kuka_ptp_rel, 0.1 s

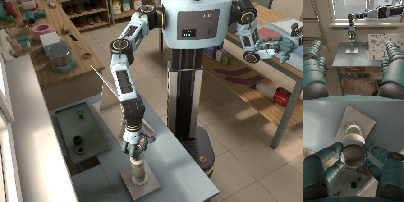R joints 80 32 -87 44 -94 82 -129, 615 -324 214, 0 1 -100, 77 -63 0, 37, tips 18 -27 131, 19 26 130, -19 26 130, -19 -26 130. L joints -11 20 51 130 -59 96 -137, 331 273 450, 40 -92 -7, -92 -40 -2, 112, tips 19 66 131, 19 -66 131, -19 -66 131, -19 66 131. Torso joints 812. Base. Camera 1267 -291 1015, -76 4 -65, 8 100 -3

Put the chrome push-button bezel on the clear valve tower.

R: PTP_REL {A1 -0.09, A2 0.11, A3 0.17, A4 0.23, A5 -0.18, A6 -0.03, A7 11.84}
R: GRIP(21.9)
